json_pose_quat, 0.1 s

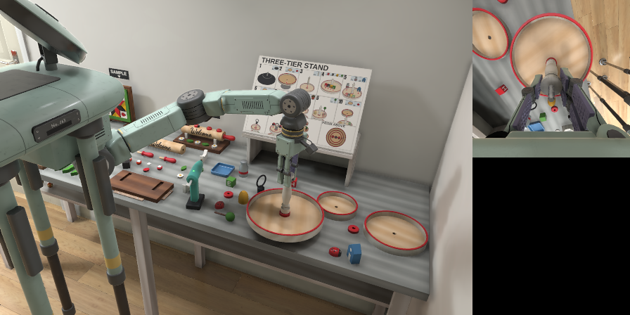R 471 -553 188, 0 0 -100, -94 34 0, 31. Base. Camera -504 -819 816, 79 36 -49, 42 -91 1
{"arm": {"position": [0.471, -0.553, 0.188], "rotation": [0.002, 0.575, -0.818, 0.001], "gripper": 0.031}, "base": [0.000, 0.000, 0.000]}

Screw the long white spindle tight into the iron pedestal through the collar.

{"arm": {"position": [0.471, -0.553, 0.187], "rotation": [0.002, 0.359, -0.933, 0.000], "gripper": 0.029}}
